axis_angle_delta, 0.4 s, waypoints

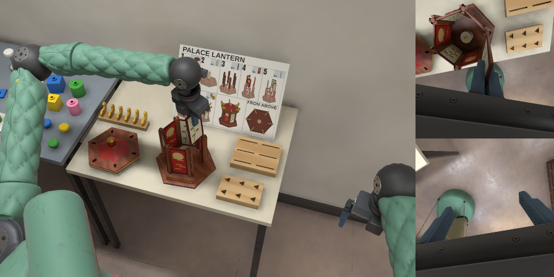R 510 -537 340, 0 0 -100, 0 -100 0, 110. L 646 29 297, 9 -2 -100, -21 -98 0, 3. Base. Camera -48 -439 1236, 54 33 -78, 50 -87 -2

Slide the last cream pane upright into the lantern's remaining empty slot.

right position: 0.0 0.0 0.0
left position: -0.2 0.1 -0.9; rotation: -0.91 0.42 0.01 0.5; gripper: 0.0
base: 0.0 0.0 0.0
